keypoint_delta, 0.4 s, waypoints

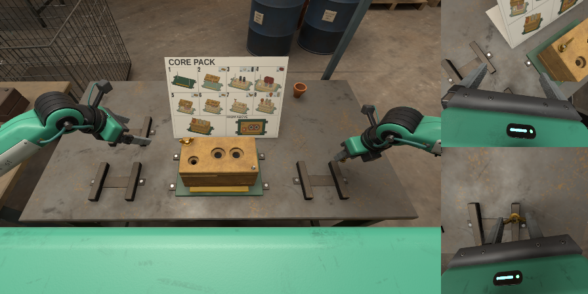R 413 577 335, -3 98 17, 98 -1 18, 45. L -264 496 383, 40 82 41, 72 0 -70, 110. Base. Head 0 57. Camera 671, 0 84 54, 100 0 0

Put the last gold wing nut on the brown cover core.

R365460463506499495484500504 L500501500 B500500500 E500500
